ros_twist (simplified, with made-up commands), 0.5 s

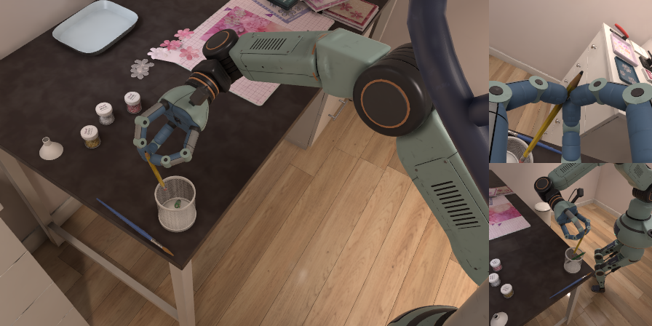R 337 514 1105, -69 69 -24, 71 71 1, 3, tips 0 -12 132, 7 4 133, -7 5 133. Camera -98 486 1685, 56 -19 -81, -22 -97 8

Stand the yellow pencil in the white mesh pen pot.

twist: {linear: {x: 0.021, y: -0.020, z: -0.138}, angular: {x: 0.00, y: 0.00, z: 0.00}}
gripper: {position: 0.000}
thumb: {thumb_x: 0.000, thumb_y: 0.000, thumb_z: 0.000}
index: {index_x: 0.000, index_y: 0.000, index_z: 0.000}
middle: {middle_x: 0.000, middle_y: 0.000, middle_z: 0.000}
